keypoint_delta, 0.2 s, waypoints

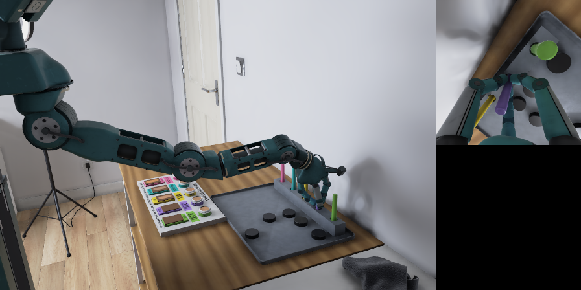R 280 552 1026, 26 96 13, -85 29 -43, 8, tips 0 -10 152, 11 6 152, -12 7 152. Base. Camera 618, -2 32 95, 100 6 0

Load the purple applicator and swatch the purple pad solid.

R499492500504499501497502497t500520488i475486481m525486482
